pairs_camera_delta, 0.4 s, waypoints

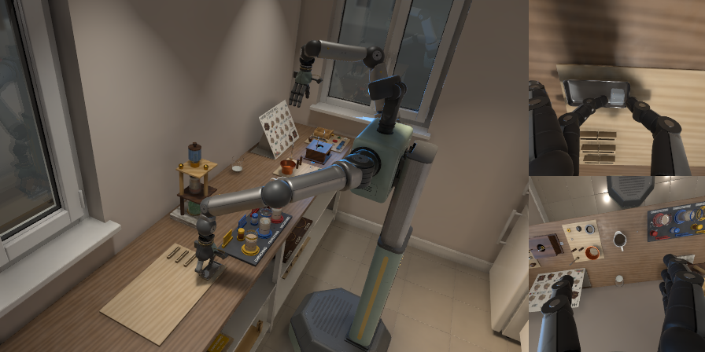R 186 -387 1902, -8 85 52, -50 41 -76, 126, tips 0 -75 145, 23 74 147, 0 74 147, -23 74 147. L -241 387 1553, -9 86 51, -48 41 -78, 25, tips 0 22 145, 23 -101 131, 0 -21 147, -23 -103 129. Base. Camera 1198, 9 -85 -52

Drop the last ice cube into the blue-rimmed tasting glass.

R: position x=+0 y=+0 z=+0 | L: position x=-1 y=+8 z=+5 rotation rx=+0.0 ry=+0.0 rz=+0.0 grip=+1 thumb thumb_x=+0 thumb_y=+0 thumb_z=+0 index index_x=+0 index_y=-2 index_z=-2 middle middle_x=+0 middle_y=+0 middle_z=+0 ring ring_x=+0 ring_y=+0 ring_z=+0 | base forward=+0 left=+0 turn_left=+0.0
